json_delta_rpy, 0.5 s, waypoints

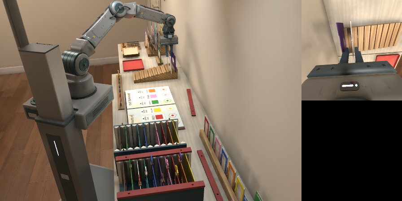R 651 -295 153, 0 0 -100, -47 88 0, 18. Base. Camera -981 -807 847, 79 32 -52, 34 -94 -5

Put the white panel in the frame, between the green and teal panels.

{"arm": {"position": {"x": 0.2, "y": -0.2, "z": 9.6}, "grip": 0.00}}
